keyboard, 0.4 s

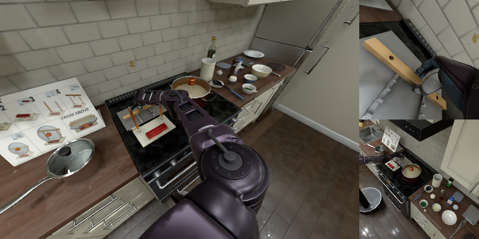R -259 552 590, 5 99 13, -61 -7 79, 18, tips 12 23 105, 20 53 106, 5 54 105, -8 34 55, -18 33 50. Base. Camera 578, 0 74 67, 100 0 0

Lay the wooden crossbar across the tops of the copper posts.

> r18 x16 thumb 0 7 -3 index -1 -4 -2 middle 0 -4 -2 ring 0 0 -2 little 1 0 -2
